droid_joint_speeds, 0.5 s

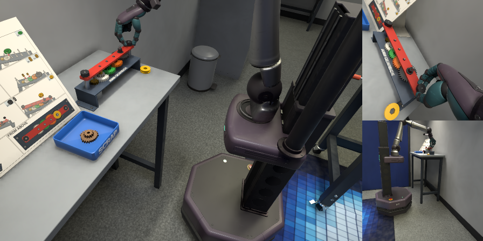R joints -5 18 -27 89 43 53 -64, 595 -57 938, 0 0 -100, 90 43 0, 17, tips 15 30 124, 24 62 125, 6 62 125, -10 40 63, -21 39 57. Torso joints 492. Base. Camera 230 742 1357, 11 -73 -68, -96 -25 10

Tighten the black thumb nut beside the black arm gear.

[-1.04, -0.04, -0.80, 0.21, -1.02, -0.54, 2.20, 0.99, 0.000, -0.002, 0.001, 0.001, 0.001, 0.001, 0.001, -0.003, -0.001, 0.000, 0.001, -0.008, -0.001, 0.001, -0.005, 0.001, 0.000, 0.000, 0.002]
